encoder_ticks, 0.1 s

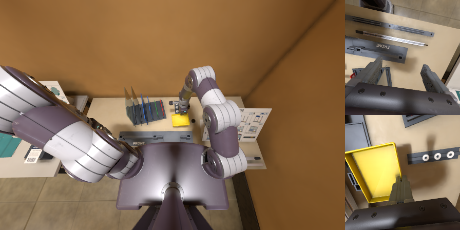R joints -16 49 27 85 2 20 98, 443 -76 860, -3 0 -100, 99 11 -3, 2. L joints 54 -6 38 120 -3 30 -50, 203 394 1050, -4 -1 -100, -2 100 -1, 94. Torso joints 798. Base. Head 0 62. Camera 7 1 1655, 47 0 -88, 0 -100 0
1865,2611,2351,3017,2068,2277,3165,2,2660,1981,2476,3414,2010,2388,1481,94,798,0,0,2048,2047,2752

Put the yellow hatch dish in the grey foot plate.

1866,2613,2349,3014,2070,2280,3163,0,2657,1982,2476,3413,2010,2389,1483,94,798,-44,35,2049,2049,2752
